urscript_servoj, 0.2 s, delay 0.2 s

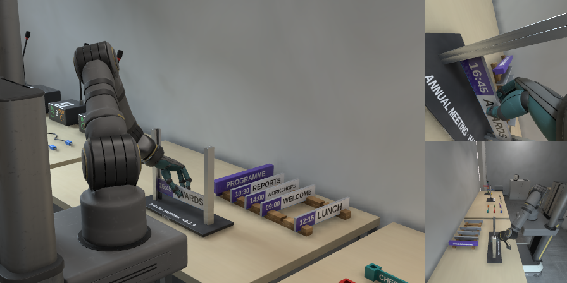R joints -66 46 -19 101 -52 45 86, 431 234 67, 2 -50 -86, 100 -2 3, 3, tips 12 31 105, 20 46 105, 5 47 105. Torso joints 532. Base. Camera -556 -958 698, 65 70 -30, 74 -68 1
servoj([-1.1591, 0.8003, -0.3304, 1.7629, -0.9118, 0.7904, 1.4941])
rq_move(245)
set_thumb([0.012, 0.031, 0.105])
set_index([0.020, 0.046, 0.105])
set_middle([0.005, 0.047, 0.105])
set_torso([0.532])
set_base([0.000, 0.000, 0.0000])

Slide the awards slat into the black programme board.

servoj([-1.1630, 0.8875, -0.3350, 1.7369, -0.9262, 0.7474, 1.5547])
rq_move(255)
set_thumb([0.013, 0.037, 0.103])
set_index([0.020, 0.043, 0.104])
set_middle([0.005, 0.043, 0.104])
set_base([0.000, 0.000, -0.0001])
